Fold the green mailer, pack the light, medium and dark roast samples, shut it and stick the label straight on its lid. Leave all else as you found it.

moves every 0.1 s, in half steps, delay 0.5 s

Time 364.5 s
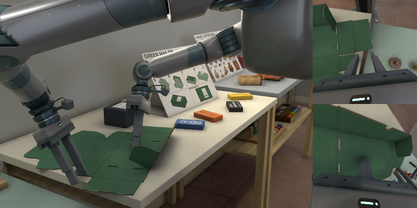C516 R480621546490590458481457412000e567536589 L445620489542590490477500403046e428514424

L505492522
L504480515
L506466516
L507450523
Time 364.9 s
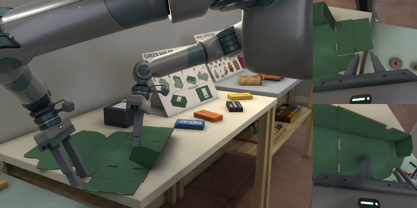C516 R480621546490590458481457412000e567536589 L445621489542590490477499403044e428515425

L510440535
L515438550
L518442567
L522460587e502486564
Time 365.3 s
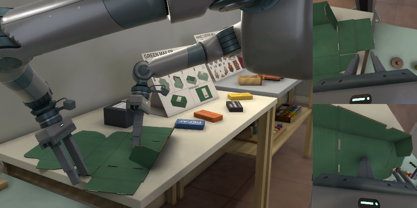C516 R480621546491590458481457412000e567536589 L445620491541590489477499403045e428515427

L525484601
L525508599
L522522591
L520540577
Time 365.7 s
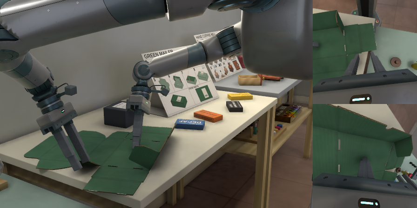C516 R480621546490590458481457412000e567536589 L446610495541590489478499403044e427511427

L518552563
L514550552
L512540547
L511524549
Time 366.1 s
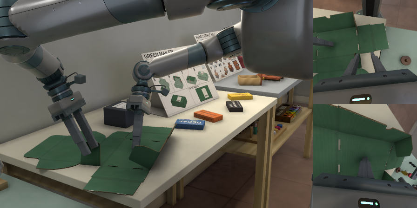C516 R480621546490590458481456412000e567536589 L450607512542590490477500403046e428510440

L513510554e523510556
L511504544
L507500523499500497500
L504494486497500483500
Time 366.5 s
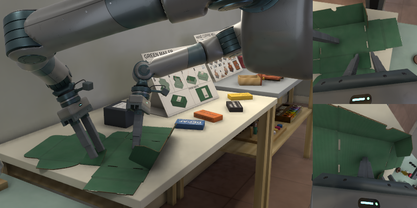C516 R480621546490590458481457412000e567536589 L453615522542590490477500403046e433516452

L503490453492500468500
L496496430490500454500
L491502428488500449500
L491504441490500458500
